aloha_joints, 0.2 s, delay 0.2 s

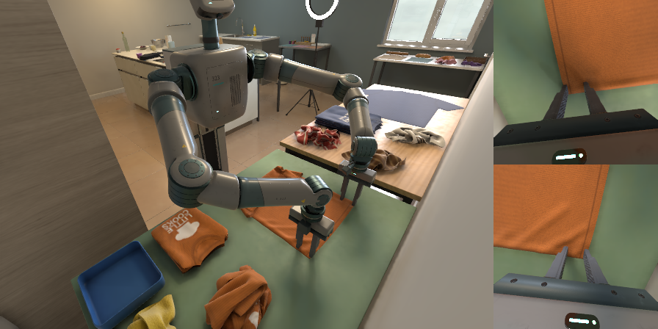R joints 73 28 -94 84 76 -77 -32, 651 -156 15, 0 0 -100, 100 0 0, 40. L joints 78 29 -102 84 81 -71 -33, 655 169 14, 0 0 -100, -100 0 0, 40. Torso joints 719. Base. Camera 852 -616 699, -59 57 -57, 72 70 -4
[1.366, 0.503, -1.783, 1.459, 1.410, -1.243, -0.569, 0.31, 1.281, 0.496, -1.640, 1.470, 1.325, -1.338, -0.557, 0.31, 0.719, 0.000, 0.000, 0.000]

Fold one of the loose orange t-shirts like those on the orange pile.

[1.359, 0.501, -1.782, 1.449, 1.413, -1.241, -0.577, 0.24, 1.275, 0.493, -1.642, 1.459, 1.324, -1.334, -0.572, 0.25, 0.718, 0.000, 0.000, 0.000]
